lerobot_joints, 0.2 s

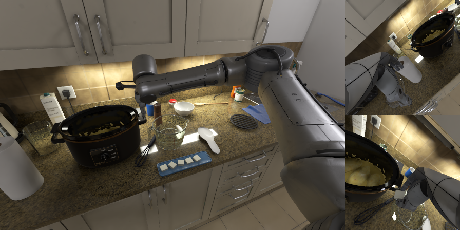R joints 98 55 -88 108 67 -72 85, 710 -127 1163, -2 0 -100, 100 -9 -2, 12, tips 15 31 134, 17 72 135, 7 47 76, -11 44 68. L joints 110 105 -98 128 89 -56 38, 551 401 1232, 0 0 -100, -98 19 0, 89, tips 10 1 134, 25 -103 135, 7 -104 135, -11 -104 131. Torso joints 776. Base. Camera 138 -33 1497, 78 -33 -53, -38 -92 0
{"right_j1.pos": 97.7, "right_j2.pos": 55.0, "right_j3.pos": -87.8, "right_j4.pos": 108.0, "right_j5.pos": 67.1, "right_j6.pos": -72.5, "right_j7.pos": 85.2, "right_grip.pos": 12, "right_thumb_x.pos": 15.3, "right_thumb_y.pos": 30.8, "right_thumb_z.pos": 134.2, "right_index_x.pos": 16.7, "right_index_y.pos": 71.7, "right_index_z.pos": 134.8, "right_middle_x.pos": 6.8, "right_middle_y.pos": 46.5, "right_middle_z.pos": 75.6, "right_ring_x.pos": -10.8, "right_ring_y.pos": 43.6, "right_ring_z.pos": 68.0, "left_j1.pos": 110.1, "left_j2.pos": 104.7, "left_j3.pos": -98.0, "left_j4.pos": 128.3, "left_j5.pos": 89.0, "left_j6.pos": -56.4, "left_j7.pos": 38.1, "left_grip.pos": 86, "left_thumb_x.pos": 10.1, "left_thumb_y.pos": 1.4, "left_thumb_z.pos": 133.6, "left_index_x.pos": 25.1, "left_index_y.pos": -103.4, "left_index_z.pos": 135.0, "left_middle_x.pos": 6.7, "left_middle_y.pos": -103.8, "left_middle_z.pos": 135.1, "left_ring_x.pos": -11.2, "left_ring_y.pos": -104.3, "left_ring_z.pos": 131.4, "t1.pos": 776.3, "forward.pos": 0.0, "left.pos": 0.0, "turn_left.pos": 0.0}

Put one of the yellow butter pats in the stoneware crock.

{"right_j1.pos": 98.4, "right_j2.pos": 47.7, "right_j3.pos": -87.0, "right_j4.pos": 100.5, "right_j5.pos": 67.7, "right_j6.pos": -72.9, "right_j7.pos": 84.1, "right_grip.pos": 10, "right_thumb_x.pos": 15.2, "right_thumb_y.pos": 31.8, "right_thumb_z.pos": 134.0, "right_index_x.pos": 16.6, "right_index_y.pos": 71.0, "right_index_z.pos": 134.9, "right_middle_x.pos": 6.7, "right_middle_y.pos": 46.7, "right_middle_z.pos": 76.0, "right_ring_x.pos": -10.8, "right_ring_y.pos": 43.6, "right_ring_z.pos": 67.9, "left_j1.pos": 110.1, "left_j2.pos": 104.8, "left_j3.pos": -98.0, "left_j4.pos": 128.2, "left_j5.pos": 89.1, "left_j6.pos": -56.4, "left_j7.pos": 38.0, "left_grip.pos": 85, "left_thumb_x.pos": 10.0, "left_thumb_y.pos": 1.3, "left_thumb_z.pos": 133.6, "left_index_x.pos": 24.8, "left_index_y.pos": -103.4, "left_index_z.pos": 135.3, "left_middle_x.pos": 6.6, "left_middle_y.pos": -104.1, "left_middle_z.pos": 134.9, "left_ring_x.pos": -11.2, "left_ring_y.pos": -103.8, "left_ring_z.pos": 131.3, "t1.pos": 776.2, "forward.pos": 0.1, "left.pos": -0.1, "turn_left.pos": 0.0}
